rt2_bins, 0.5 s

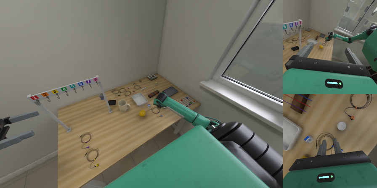R 544 -465 73, 29 -27 -92, -70 -71 -1, 24. L 474 229 466, 13 -98 -15, -97 -16 18, 110. Base. Head -29 44. Camera 127 -39 782, 63 -35 -69, -48 -88 0

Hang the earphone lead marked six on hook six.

0 128 128 125 126 128 126 199 128 128 128 128 128 128 0 128 128 128 128 128
